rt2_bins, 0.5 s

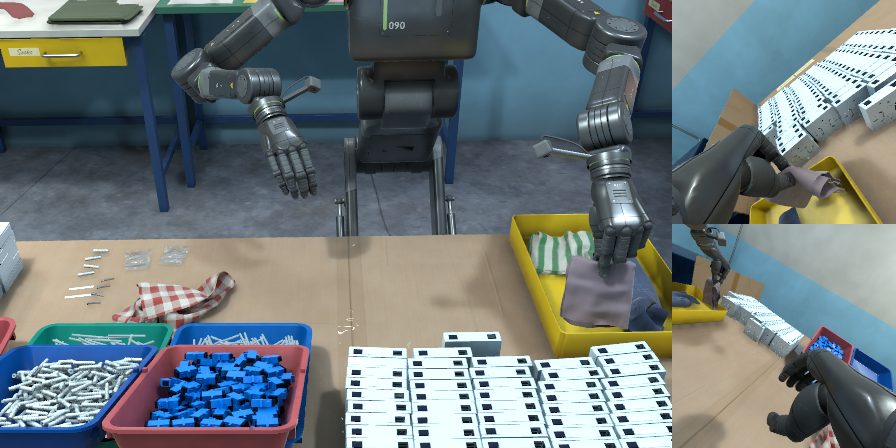R 463 -245 163, 29 25 -93, 91 23 34, 44, tips 15 17 124, 21 77 125, 4 76 125, -13 77 122, -27 79 109. L 733 221 156, 14 1 -99, -99 1 -14, 0, tips 14 -37 126, 17 -51 126, 6 -45 63, -10 -43 56, -22 -42 51. Base. Camera 1618 -215 808, -85 2 -53, 3 100 -1

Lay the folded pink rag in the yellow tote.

0 128 128 128 128 128 128 137 128 128 128 128 128 128 128 128 128 128 128 128 128 128 128 134 128 117 132 132 130 255 128 128 128 128 128 128 128 128 128 128 128 128 128 128 128 128 128 128
